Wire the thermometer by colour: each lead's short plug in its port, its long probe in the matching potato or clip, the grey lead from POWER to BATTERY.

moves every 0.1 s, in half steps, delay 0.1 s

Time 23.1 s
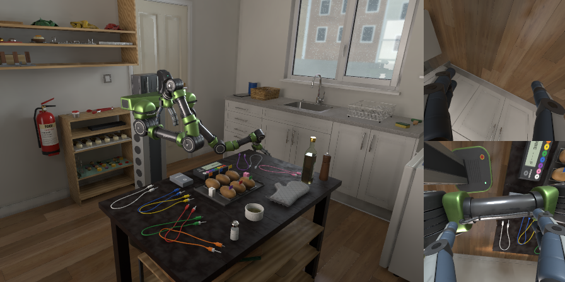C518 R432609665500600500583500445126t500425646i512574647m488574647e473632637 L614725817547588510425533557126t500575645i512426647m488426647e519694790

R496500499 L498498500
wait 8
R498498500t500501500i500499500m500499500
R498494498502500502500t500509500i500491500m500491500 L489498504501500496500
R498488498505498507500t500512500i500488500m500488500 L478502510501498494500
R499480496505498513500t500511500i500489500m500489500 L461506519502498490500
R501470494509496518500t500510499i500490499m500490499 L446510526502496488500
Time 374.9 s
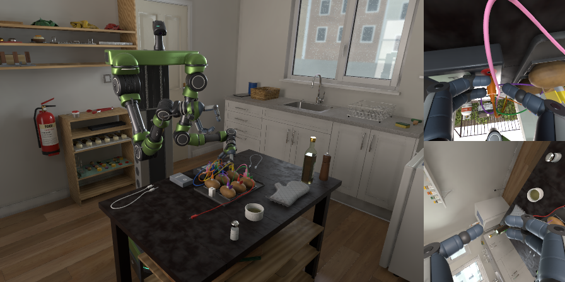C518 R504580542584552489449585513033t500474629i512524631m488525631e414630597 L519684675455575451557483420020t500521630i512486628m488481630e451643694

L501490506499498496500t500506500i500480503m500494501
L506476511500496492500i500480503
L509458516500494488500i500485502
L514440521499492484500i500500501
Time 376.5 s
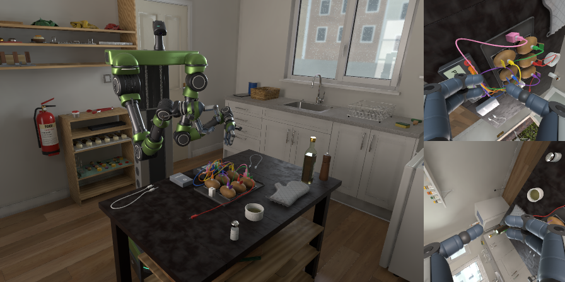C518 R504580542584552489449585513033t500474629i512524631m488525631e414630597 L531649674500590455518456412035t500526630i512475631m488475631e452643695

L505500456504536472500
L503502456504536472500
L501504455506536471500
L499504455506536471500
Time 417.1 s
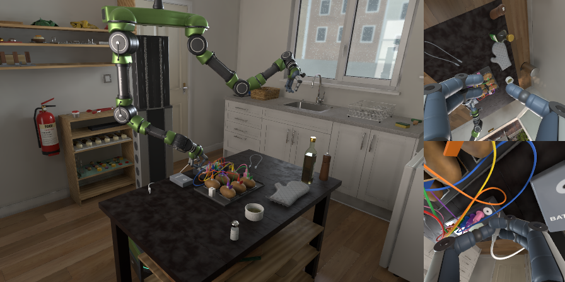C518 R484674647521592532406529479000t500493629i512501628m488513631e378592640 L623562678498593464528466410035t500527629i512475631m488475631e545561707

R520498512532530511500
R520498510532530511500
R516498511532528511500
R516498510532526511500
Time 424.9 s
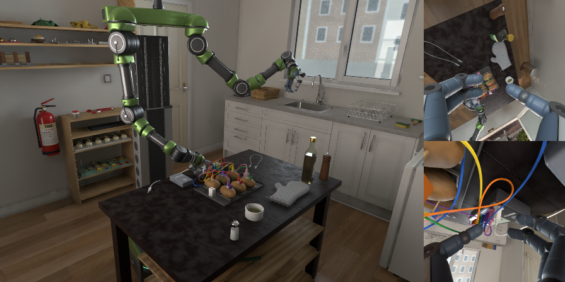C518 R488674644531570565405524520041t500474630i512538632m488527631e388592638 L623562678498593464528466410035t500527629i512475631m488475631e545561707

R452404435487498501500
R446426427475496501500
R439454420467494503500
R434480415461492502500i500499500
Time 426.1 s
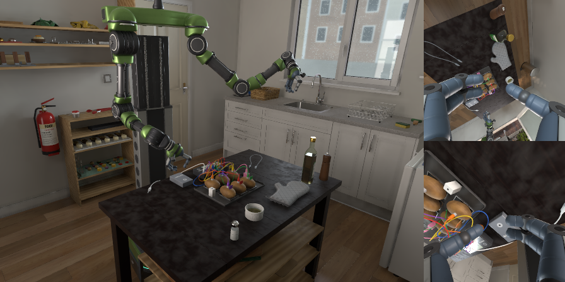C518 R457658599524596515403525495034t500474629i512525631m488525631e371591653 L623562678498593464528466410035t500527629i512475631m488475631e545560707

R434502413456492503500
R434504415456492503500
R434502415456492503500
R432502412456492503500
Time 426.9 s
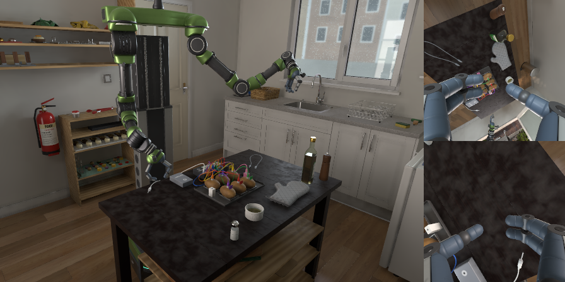C518 R436659569523593470404515475034t500474629i512525631m488525631e375590659 L623562678498593464528466410035t500527629i512475631m488475631e545560707

hold
R495500497
hold
hold
B499502499
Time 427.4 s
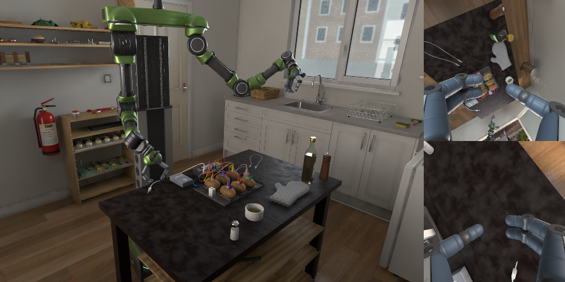C518 R433659565522591464404513474034t500474629i512525631m488525631e376590660 L623562678498593464528466410035t500527629i512475631m488475631e545560707

B497509496
B494519491
B491530487
B489539483
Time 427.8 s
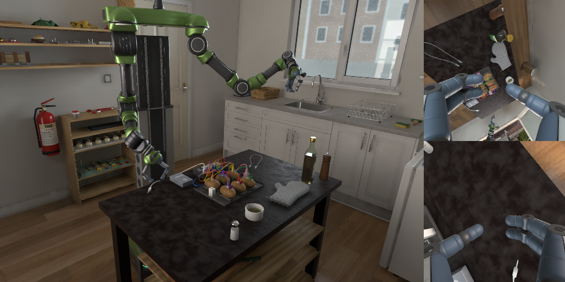C518 R433660567522591464404513475034t500474629i512525631m488525631e378590663 L624562677498594465526467410035t500527629i512475631m488475631e548560709

B487546480
B485551478
B484555476
B484557475
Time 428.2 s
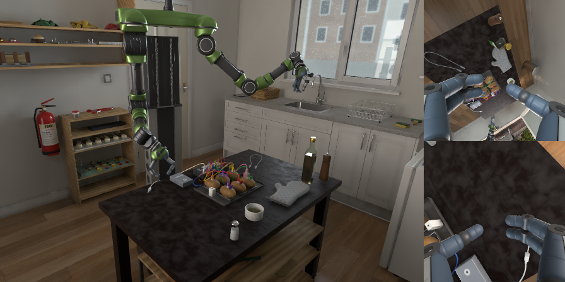C518 R440659583520591463403513481034t500474629i512525631m488525631e390590681 L637562681496593465521466408035t500527629i512475631m488475631e562560716

B484557475
B485555476
B486551477
B487545480
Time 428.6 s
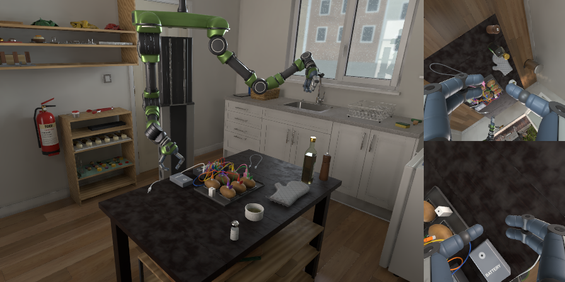C518 R450659602516591461401513489034t500474629i512525631m488525631e410590706 L655562684493593465514466407035t500527629i512475631m488475631e585560726

B488537483
B491529487
B494520491
B497510496
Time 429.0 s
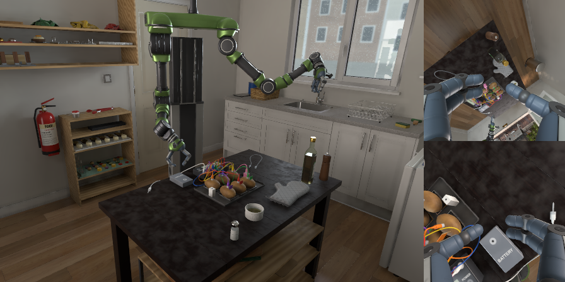C518 R456659612514591461401513493034t500474629i512525631m488525631e418590716 L665563685491593465509466406035t500527629i512475631m488475631e593561729

hold
hold
hold
hold
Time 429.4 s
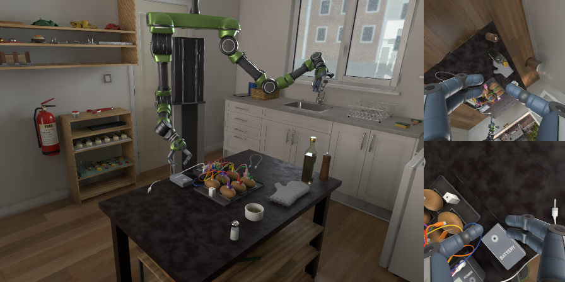C518 R457659614514591461401513494034t500474629i512525631m488525631e420590718 L665562685491593466509466406035t500527629i512475631m488475631e595561730

hold
hold
hold
hold
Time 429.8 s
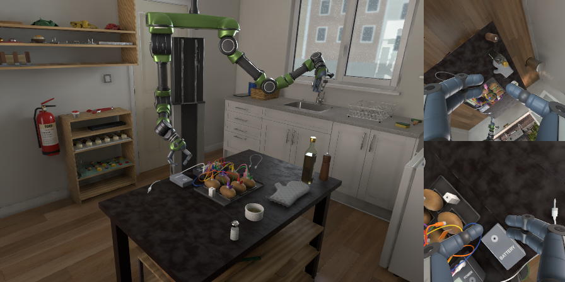C518 R457659614514591461401513494034t500474629i512525631m488525631e420590718 L666562685491593466509466406035t500527629i512475631m488475631e596560730

hold
L490500500
L487506503
L476516507
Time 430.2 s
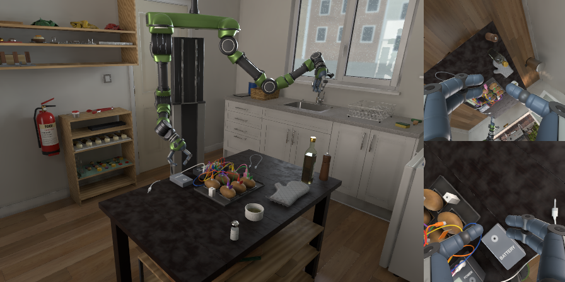C518 R457659614514591461401513494034t500474629i512525631m488525631e420590718 L665562685491593466509466406035t500527629i512475631m488475631e595561730

L465524509
L447536509
L436544511498498498500
L432548511
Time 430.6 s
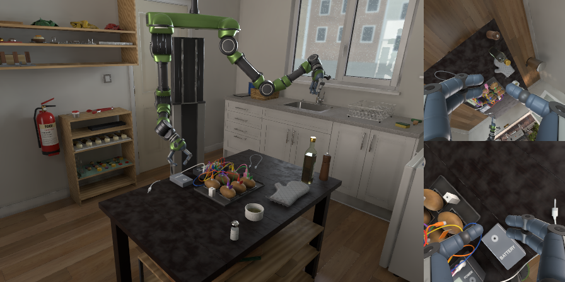C518 R457659614514591461401513494034t500474629i512525631m488525631e420590718 L661567686491593466509466406035t500527629i512475631m488475631e591566730

L437544509
L451534508
L468522506
L483512505
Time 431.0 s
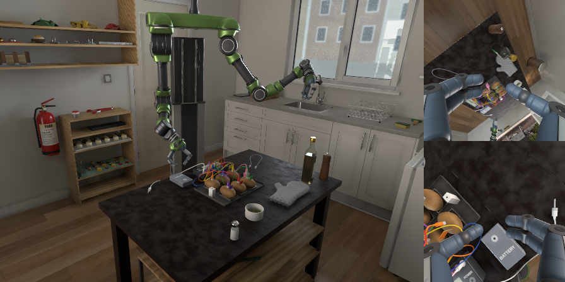C518 R457659614514591461401513494034t500474629i512525631m488525631e420590718 L650575687493593465509466407035t500527629i512475631m488475631e580575732

hold
L496500501
hold
L496496501500500498500
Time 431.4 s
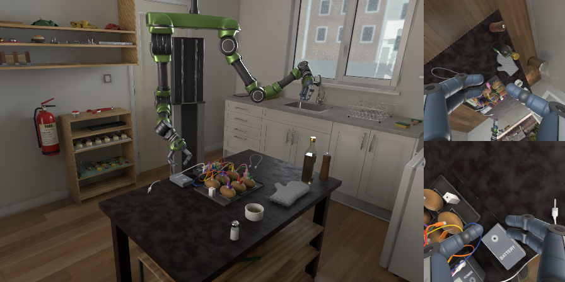C518 R457659614514591461401513494034t500474629i512525631m488525631e420590718 L648576688492593465509466407035t500527629i512475631m488475631e578576732

hold
hold
R485506501495498503500 L498498502
R472514498490496508500
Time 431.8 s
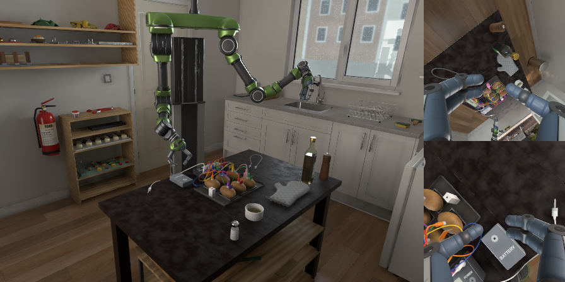C518 R457659614514591460401513494034t500474629i512525631m488525631e420590718 L648576688493593465509466406035t500527629i512475631m488475631e578576732

R454526497485492513500
R438536495480488518500
R427542495478486520500
R422544494475486523500
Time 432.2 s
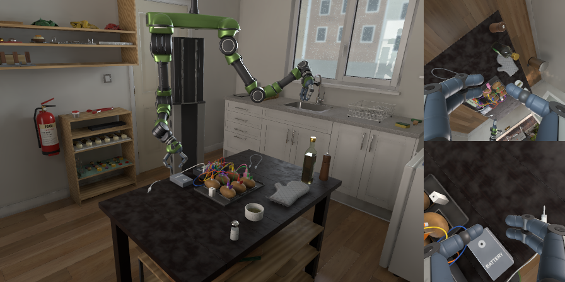C518 R447665612508587451401502487034t500474629i512525631m488525631e422590719 L648576688493593465509466406035t500527629i512475631m488475631e578576732

R422546494475486523500
R420548494475486523500
R420546494475486523500
R420546492472486525500
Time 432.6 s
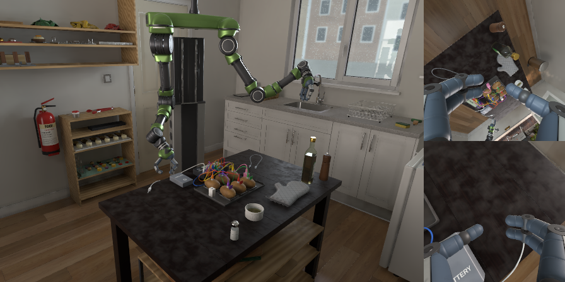C518 R435672611503580440403488480034t500474629i512525631m488525631e425590719 L648576688493593465509466406035t500527629i512475631m488475631e578576732

R422544492473486523500
R426542493475486523500
R438536495480488518500
R454528497485492515500
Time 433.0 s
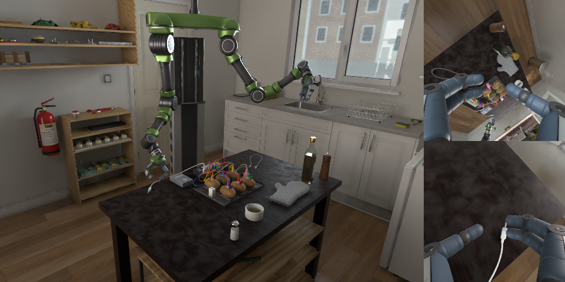C518 R422679609498570428408471474034t500474629i512525631m488525631e429590715 L648576688493593465509466406035t500527629i512475631m488475631e578576732

R472516498
hold
hold
hold
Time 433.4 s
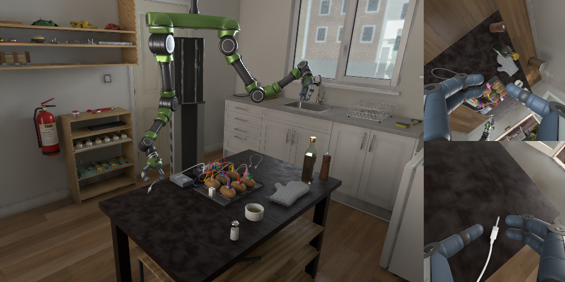C518 R417682609497566425410465474034t500474629i512525631m488525631e429591712 L648576688493593465509466406035t500527629i512475631m488475631e578576732

R494512501500502500500t500504500i500496500m500496500
R488526500500504500500t500505500i500495500m500495500
R484534499t500505500i500495500m500495500
R482538498500506500500t500501500i500499500m500499500
R486538499t500506497i500496498m500495498
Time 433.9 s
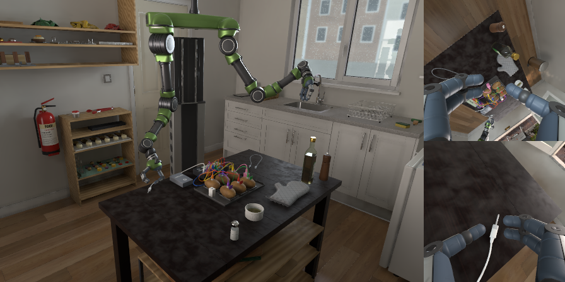C518 R416686608496565425410465475026t500478629i512521631m488521631e429591710 L648576688493593465509466406035t500527629i512475631m488475631e578576732

R490536500t500502500i500497500m500497500
R494528501t500506497i500495498m500495498
R498520502t500501502i500498501m500498501
R498512502t500503502i500496501m500496501
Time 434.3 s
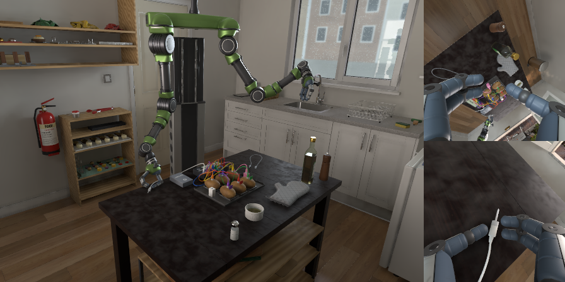C518 R414692608494565425409465477018t500482628i512518630m488517630e427592705 L648576688493593465509466406035t500527629i512475631m488475631e578576732

Rt500503502i500496501m500496501
R498506502t500505500i500495500m500495500
Rt500505500i500495500m500495500
Rt500505500i500495500m500495500
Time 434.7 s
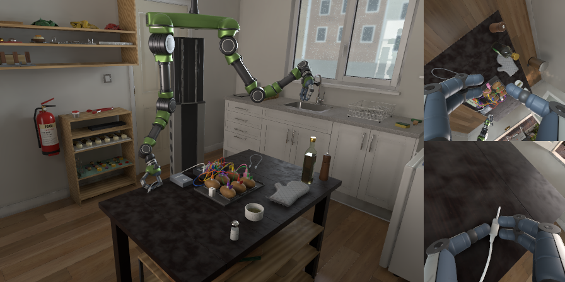C518 R414694608494565425409465477010t500486629i512513630m488513631e426592704 L648576688493593465509466406035t500527629i512475631m488475631e578576732

Rt500499500i500495500m500499500
Rt500499500i500495500
Ri500495500
Rt500509495i500495497m500494497
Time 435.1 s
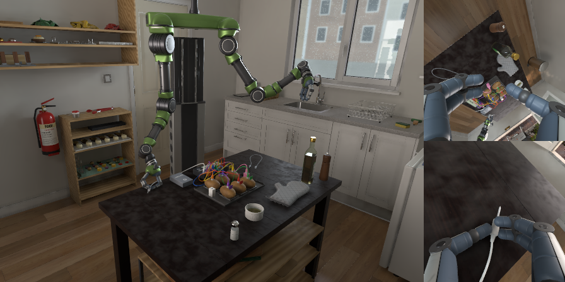C518 R414694608494565425409465477005t500488630i512508631m488512631e426592704 L648576688493593465509466406035t500527629i512475631m488475631e578576732

Rt500517488i500491492m500487493
Rt500521483i500487489m500482489
R500502502500500500500t500517487i500490493
Rm500480488
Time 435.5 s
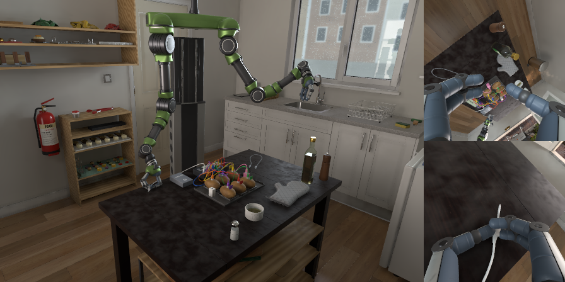C518 R414694608494566425409465477000t500493626i512501626m488513630e426592704 L648576688493593465509466406035t500527629i512475631m488475631e578576732

Rt500515490m500479488
hold
hold
hold
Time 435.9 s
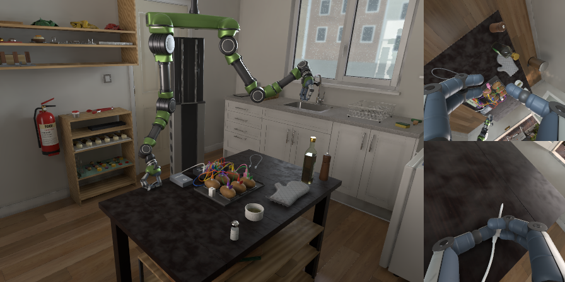C518 R414694608494566425409465477000t500494626i512499626m488513631e426592704 L648576688493593465509466406035t500527629i512475631m488475631e578576732

R488490500500502500500
R478478498498506500500
R465462493498508500500t500513491i500494496m500480487
R458450493496510497500t500510494i500497498m500482489
R451426490499516496500t500506497i500499500m500485491
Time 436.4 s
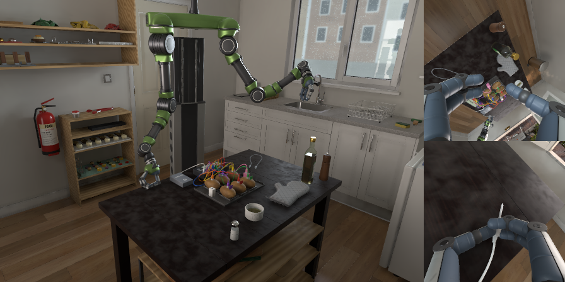C518 R410690607491565425408465480000t500494626i512499626m488513631e428592706 L648576688493593465509466406035t500527629i512475631m488475631e578576732

R453408490502524490500t500503500i500502501m500487493
R473400492508528483500t500504499i500501500
R501404496513528476500t500507496i500499498m500486491
R527414499518526473500t500510494i500496497m500484489
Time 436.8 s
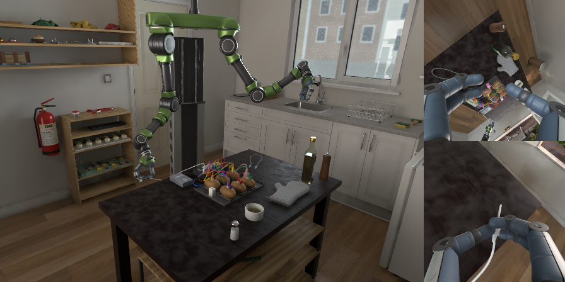C518 R404676606486567427405470490000t500493628i512501627m488513631e431591711 L648576688493593465509466406035t500527629i512475631m488475631e578576732

R545424499521524470500t500511492i500495496m500482488
R557432500523524468500t500513491i500493496m500481487
R565438501523522466500t500515489i500492495m500479485
R567444502523520466500i500492494
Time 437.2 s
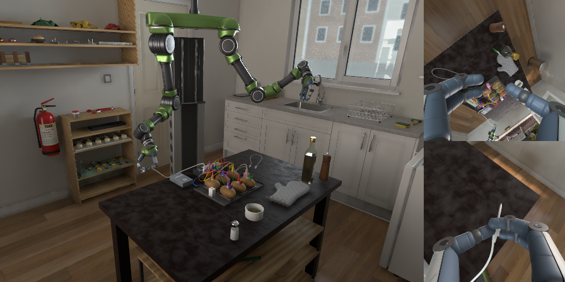C518 R411662606488577438401487503000t500493627i512500626m488513631e432590717 L648576688493593465509466406035t500527629i512475631m488475631e578576732

R567448502523520466500t500516489i500492494m500477484
R565452501525520468500
R563454503527520469500
R558456504527522469500
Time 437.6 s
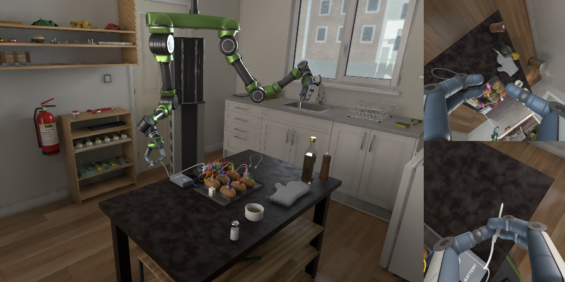C518 R423653606497587451401505515000t500494627i512499626m488513631e429590718 L648576688493593465509466406035t500527629i512475631m488475631e578576732

R555458503527522469500
R553458503527522469500t500514492i500493495
R552458505527522469500t500510495i500496497m500480486
R550458506528522471500t500507498i500498499m500482488
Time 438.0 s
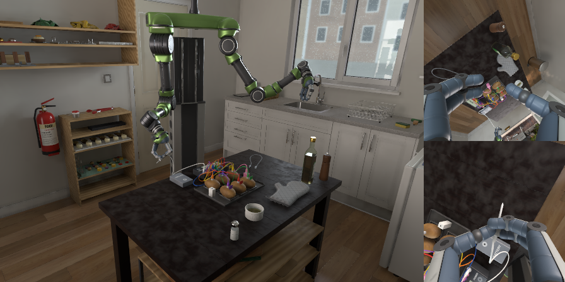C518 R434646607508594466407519530000t500494627i512499626m488513631e426590717 L648576688493593465509466406035t500527629i512475631m488475631e578576732

R549458508528522471500t500505499i500500499m500484490
R551458509528522471500t500504499i500501500
R553456511528522471500i500500499
R557454512531520470500
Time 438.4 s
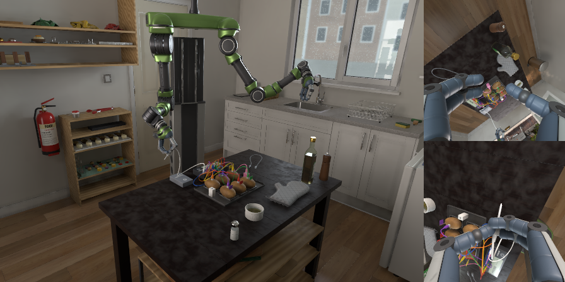C518 R444639609521596480416528546000t500493629i512500627m488513631e425591714 L648576688493593465509466406035t500527629i512475631m488475631e578576732

R558452514531518470500
R562450515531516470500
R564446515533514470500
R571444515535512470500
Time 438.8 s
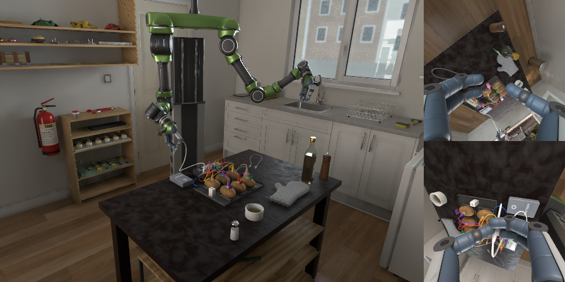C518 R455630611536593495427532561000t500493629i512501627m488513631e423591711 L648576688493593465509466406035t500527629i512475631m488475631e578576732

R577444514534510472500t500506497i500498498m500484488
R585440512534506472500t500505498i500499499m500484489
R594440509536500475500t500506497i500498498m500484488
R604444499531492478500t500508496i500496498m500482487
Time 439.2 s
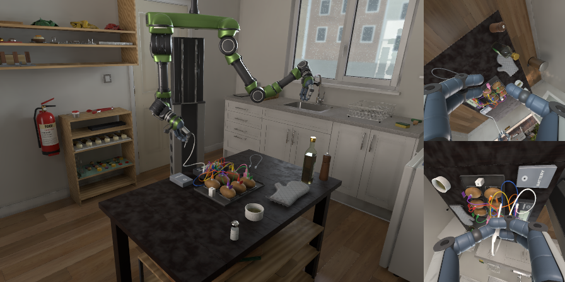C518 R469620614551585510437529572000t500493629i512501627m488513631e422592706 L648576688493593465509466406035t500527629i512475631m488475631e578576732

R613456487526484483500t500510494i500495496m500480485
R617478469517480489500t500512492i500493495m500479484
R614502452509478496500t500514491i500492494m500478483
R610526441502482498500t500516489i500491493m500476481
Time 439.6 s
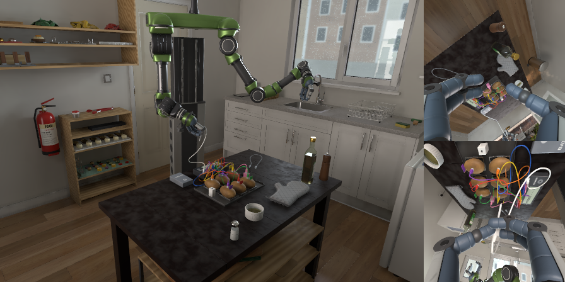C518 R488612613558576528434524572000t500493628i512500627m488513631e424592691 L648576688493593465509466406035t500527629i512475631m488475631e578576732

R602544439500488500500t500515490
R587568444500496502500t500516490m500475481
R565588454502502502500
R522606462502510502500
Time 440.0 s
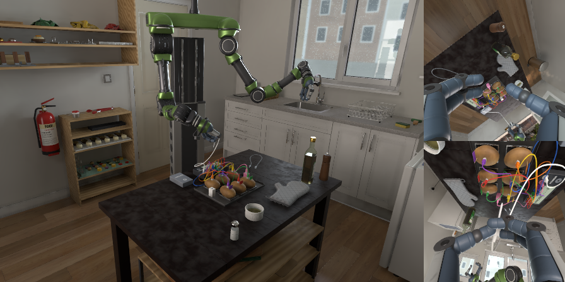C518 R507619603555576535428522566000t500494628i512498626m488513631e432589675 L648576688493593465509466406035t500527629i512475631m488475631e578576732

R484616470502518502500
R454622474501526504500
R445622478501530504500
R452624484503532505500
